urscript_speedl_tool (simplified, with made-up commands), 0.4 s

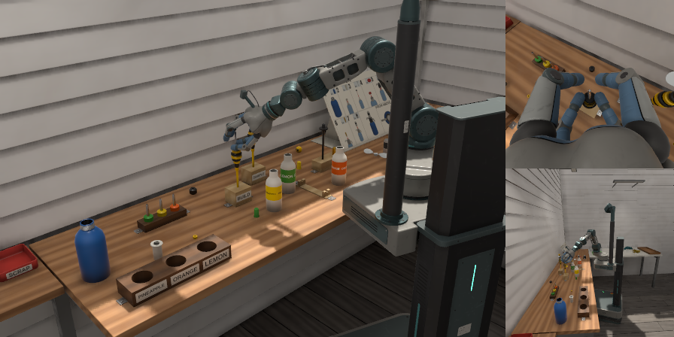R -82 629 1632, -73 64 25, 65 54 53, 33, tips 0 -26 158, 27 0 158, 0 26 158, -26 0 158. Base. Camera 859, -1 41 91, 100 3 0

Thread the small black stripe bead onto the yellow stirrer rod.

speedl(in_tool([0.008, -0.008, 0.000, 0.00, 0.00, 0.00]), a=5)
rq_move(176)
set_thumb([0.000, -0.002, 0.000])
set_index([0.002, 0.000, 0.000])
set_middle([0.000, 0.016, 0.002])
set_ring([-0.012, 0.000, 0.003])
set_base([0.000, 0.000, 0.000])
